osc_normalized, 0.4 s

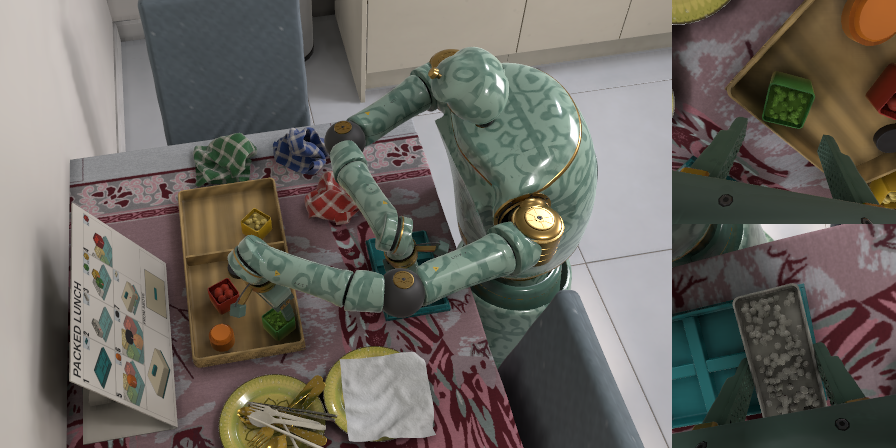R 348 168 70, -27 2 -96, 7 100 0, 56. L 657 158 111, -18 -10 -98, 48 -88 0, 70. Base. Camera 768 1131 1629, -15 -60 -79, -97 26 -1

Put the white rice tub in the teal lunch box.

[0.003, -0.001, -0.032, 0.066, 0.009, -0.019, 0.08, 0.000, 0.000, 0.000, 0.000, 0.000, 0.000, -0.27, 0.000, 0.000, 0.000]
